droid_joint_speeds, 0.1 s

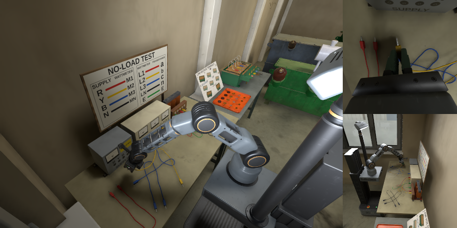R joints -37 45 88 -19 28 39, 543 326 93, 37 9 -93, 23 -97 0, 11. Torso joints 509. Base. Camera 67 616 872, 47 -63 -62, -79 -61 2

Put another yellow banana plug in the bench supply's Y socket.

[0.05, 0.60, -0.82, -0.08, 0.33, 0.51, 1.00, 0.001, 0.000, 0.000, 0.00]
